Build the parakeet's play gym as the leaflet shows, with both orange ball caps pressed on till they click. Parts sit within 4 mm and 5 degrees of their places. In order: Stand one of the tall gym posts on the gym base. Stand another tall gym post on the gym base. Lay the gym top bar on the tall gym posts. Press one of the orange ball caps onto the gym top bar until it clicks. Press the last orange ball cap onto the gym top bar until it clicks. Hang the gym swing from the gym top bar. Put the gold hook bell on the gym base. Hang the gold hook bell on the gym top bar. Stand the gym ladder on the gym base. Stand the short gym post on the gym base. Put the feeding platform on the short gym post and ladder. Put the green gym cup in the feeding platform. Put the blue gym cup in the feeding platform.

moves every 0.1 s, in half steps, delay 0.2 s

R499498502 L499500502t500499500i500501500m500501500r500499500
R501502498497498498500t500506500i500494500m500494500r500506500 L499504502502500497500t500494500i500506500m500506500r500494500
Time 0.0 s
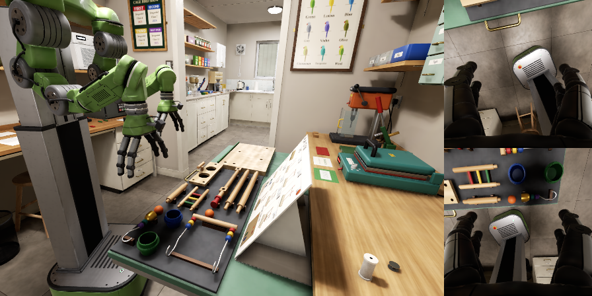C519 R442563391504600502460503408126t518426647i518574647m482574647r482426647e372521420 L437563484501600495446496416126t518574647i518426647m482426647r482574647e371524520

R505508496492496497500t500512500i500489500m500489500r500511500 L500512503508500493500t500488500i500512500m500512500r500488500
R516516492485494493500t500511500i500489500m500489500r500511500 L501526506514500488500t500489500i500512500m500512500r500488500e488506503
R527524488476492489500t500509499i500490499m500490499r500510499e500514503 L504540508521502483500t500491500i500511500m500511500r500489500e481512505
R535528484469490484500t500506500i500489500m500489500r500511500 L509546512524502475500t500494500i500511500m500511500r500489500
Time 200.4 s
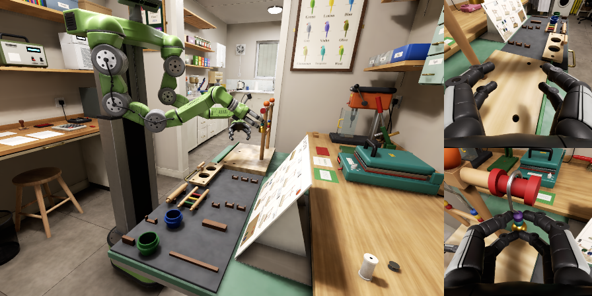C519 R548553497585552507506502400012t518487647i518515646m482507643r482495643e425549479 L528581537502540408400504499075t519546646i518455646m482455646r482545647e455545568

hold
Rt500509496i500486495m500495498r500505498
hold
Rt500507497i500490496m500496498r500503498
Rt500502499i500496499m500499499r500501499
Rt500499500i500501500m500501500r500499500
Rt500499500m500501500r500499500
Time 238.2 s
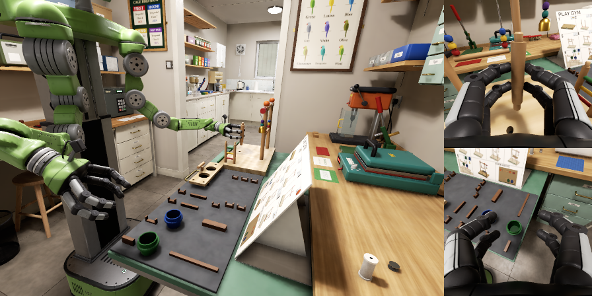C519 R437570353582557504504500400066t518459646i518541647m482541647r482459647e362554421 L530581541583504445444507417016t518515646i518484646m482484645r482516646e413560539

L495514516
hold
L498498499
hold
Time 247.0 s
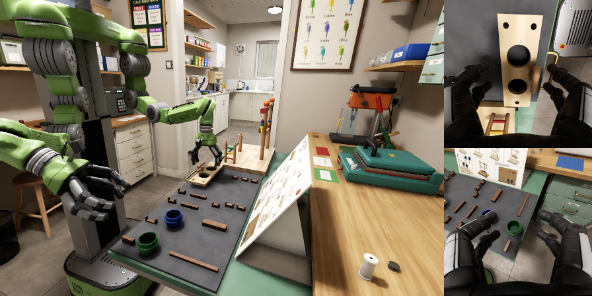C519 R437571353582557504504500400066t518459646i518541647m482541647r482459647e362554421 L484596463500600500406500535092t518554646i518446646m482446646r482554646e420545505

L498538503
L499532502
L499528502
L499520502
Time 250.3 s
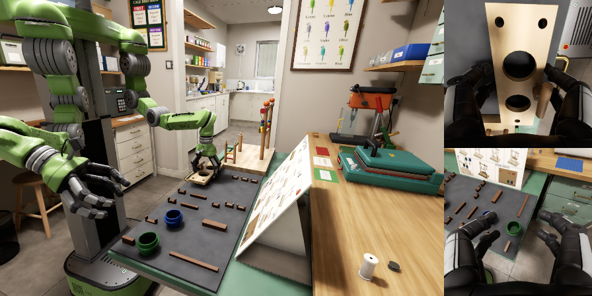C519 R437567353582557504504500400066t518459646i518541647m482541647r482459647e362553421 L484604463500600500407500536072t518546647i518457646m482457647r482545646e419548505

R498484503e500484500 L499482502e501484498
R499482502e500484500 L499480502e501484498
R499484502e500484500 L499484502e500484500
R499482502e500484500 L499484502e500484500
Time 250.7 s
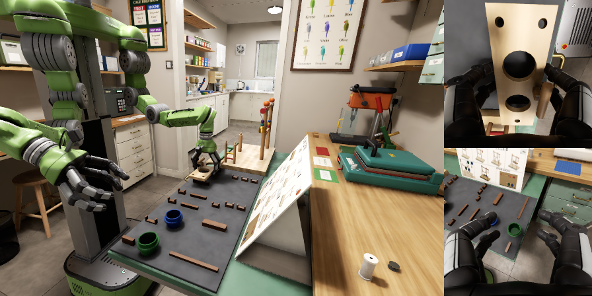C519 R437564353582557504504500400066t518459646i518541647m482541647r482459647e362549421 L484601463500600500407500536072t518546647i518457646m482457647r482545646e419545505

R499482502e500484500 L499482502e500484500
R499482502e500484500 L499482502e500484500
R499482502e500484500 L499482502e500482500
R499482502e500484500 L498480503e500482500
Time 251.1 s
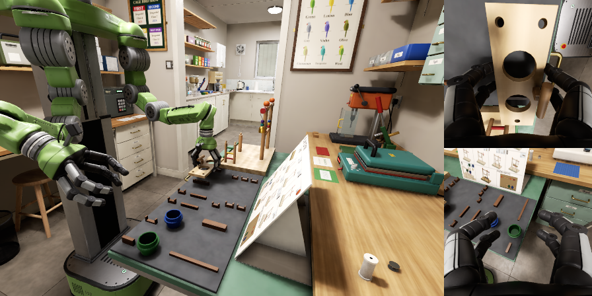C519 R437561353582557504504500400066t518459646i518541647m482541647r482459647e362546421 L484597463500600500407500536072t518546647i518457646m482457647r482545646e419541505

R498480503e500484500 L499480502e500482500
R498482503e500484500 L499484502e501484498
R499482502e500484500 L499482502e501484498
R499484502e500484500 L499482502e500484500
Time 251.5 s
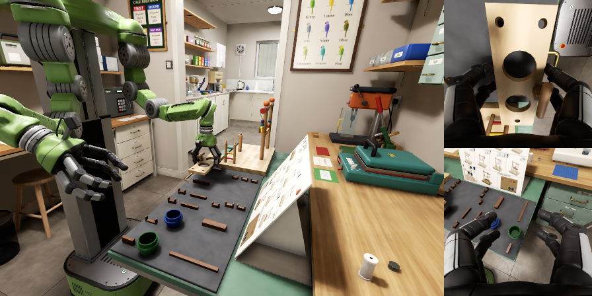C519 R437557353582557504504500400066t518459646i518541647m482541647r482459647e362543421 L484594463500600500407500536072t518546647i518457646m482457647r482545646e419538505

R499482502e500484500 L499482502e500484500
R498484503e500486500 L499484502e500484500
R499482502e500486500 L499482502e500484500
R499482502e500486500 L499484502e500484500
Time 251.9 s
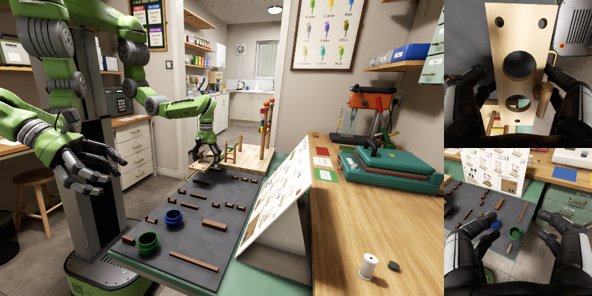C519 R437554353582557504504500400066t518459646i518541647m482541647r482459647e362539421 L484591463500600500407500536072t518546647i518457646m482457647r482545646e419535505

R499484502e500484500 L499484502e500484500
R498486503e500484500 L499484502e500484500
Re500486503 Le500486500
Re500490503 Le500490500
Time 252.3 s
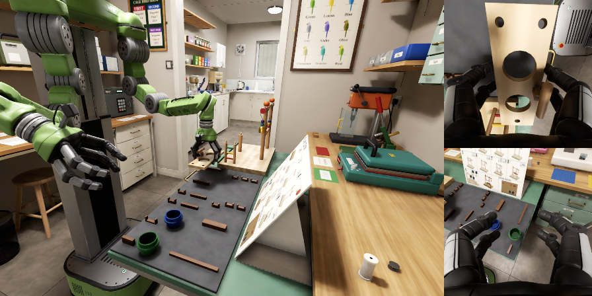C519 R437551353582557504504500400066t518459646i518541647m482541647r482459647e362536421 L484588463500600500407500536072t518546647i518457646m482457647r482545646e419531505

R499498502
hold
hold
Re499490502 L505484506504502498500e504484495
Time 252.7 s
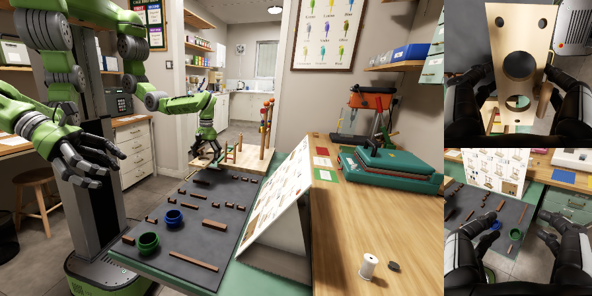C519 R437551353582557504504500400066t518459646i518541647m482541647r482459647e362535421 L484587463500600500407500536072t518546647i518457646m482457647r482545646e419530505

L514468511509502495500
L529448522513502490500
L536440538517504488500
L547436557515504487500
L552446573513504487500
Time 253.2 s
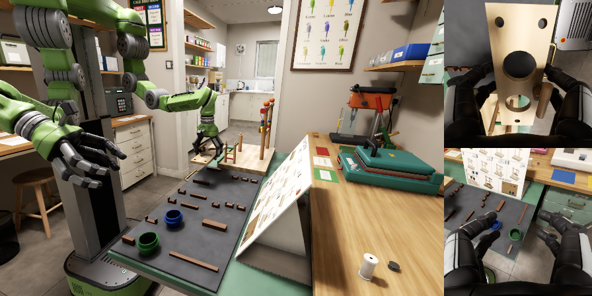C519 R437551353582557504504501400066t518459646i518541647m482541647r482459647e362534421 L488580467505600506407502537072t518546647i518457646m482457647r482545646e421526504

L554460587506504489500
L555470595
L553484599498500499500
L553492599493498502500
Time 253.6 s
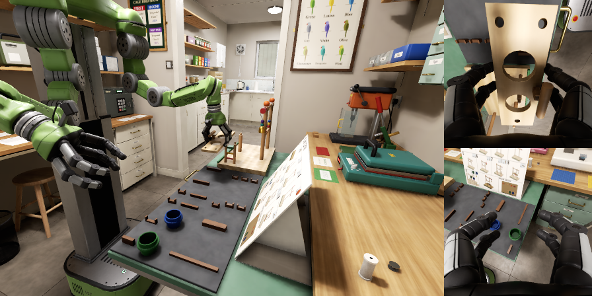C519 R437551353582557504504500400066t518459646i518541647m482541647r482459647e362534421 L500570482513598513409507540072t518546647i518457646m482457647r482545646e424524508

Re500498500 L550500602491496505500e543496536
L550504602490496510500e549490538
Re500498500 L549508598489496511500e556484538
L545508590489496511500
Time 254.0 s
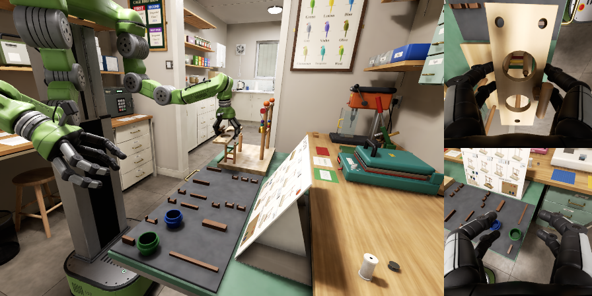C519 R437551353582557504504500400066t518459646i518541647m482541647r482459647e362533421 L512570505508599507408505538072t518546647i518457646m482457647r482545646e433523516

L532508567493496510500
L519506545495498506500
L507502520498498503500
hold
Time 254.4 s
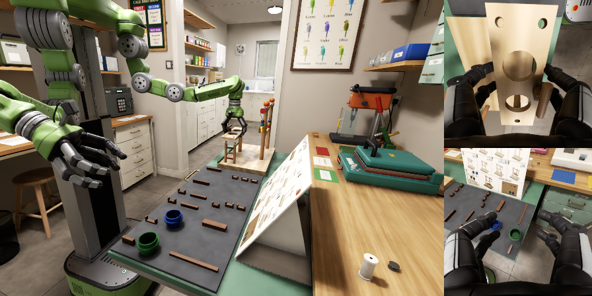C519 R437550353582557504504500400066t518459646i518541647m482541647r482459647e362533421 L519572520500600500407500536072t518546647i518457646m482457647r482545646e442518522

L497496500
hold
hold
L498504499501500498500
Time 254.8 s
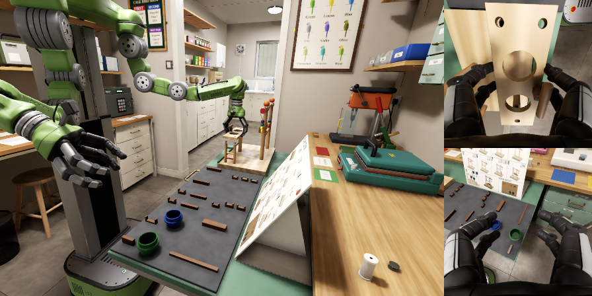C519 R437550353582557504504500400066t518459646i518541647m482541647r482459647e362533421 L520572520500600500406500535072t518546647i518457646m482457647r482545646e443518523

L500508497
L500510497501500498500
L500508497
L498510499
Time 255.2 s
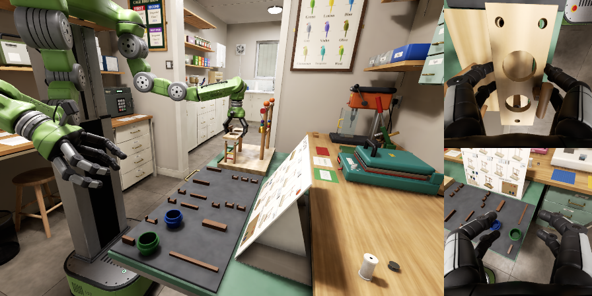C519 R437550353582557504504500400066t518459646i518541647m482541647r482459647e362533421 L520573520500600500406500535072t518546647i518457646m482457647r482545646e443519522

L498510499
L497510500
L497508500
L497508500
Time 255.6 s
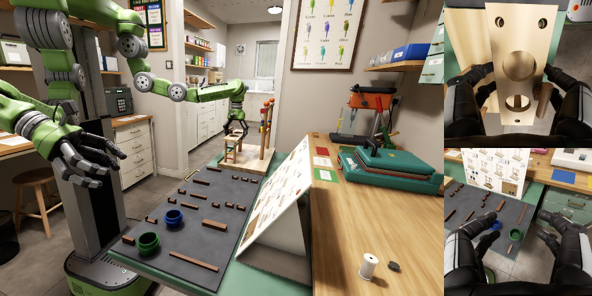C519 R437550353582557504504500400066t518459646i518541647m482541647r482459647e362533421 L520576520501600501406500535072t518546647i518457646m482457647r482545646e443520522

L497510500
L499508502
L499506502
L499502502
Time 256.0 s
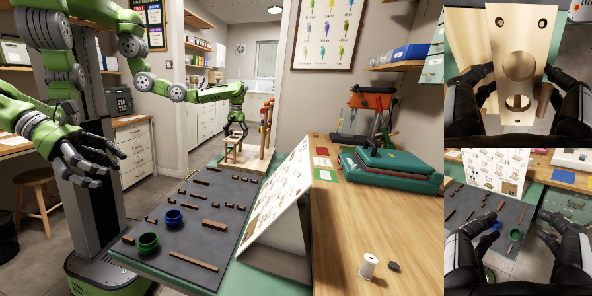C519 R437550353582557504504500400066t518459646i518541647m482541647r482459647e362533421 L520578520501600501406500535072t518546647i518457646m482457647r482545646e442520522

L497502500
L497502500
hold
hold
Lt500489499i500519497m500519497r500478497
